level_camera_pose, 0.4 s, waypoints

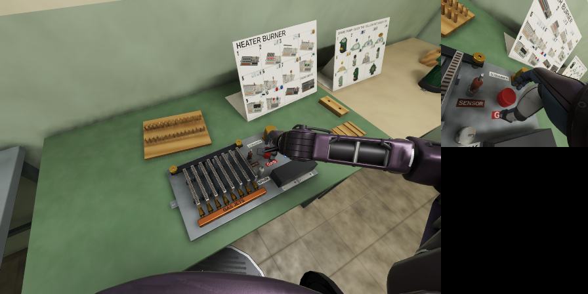R 166 475 334, -2 100 5, 6 -4 100, 56, tips 14 6 104, 20 74 105, 4 74 105, -8 33 55, -18 33 50. Base. Camera 532, 0 81 59, 100 0 0
R542619334498600505506496600056t500500500i500500500m500500500r500500500l500500500 B500500500

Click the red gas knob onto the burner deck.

R542599334498600504506496600051t499501500i500497500m500496500r500500499
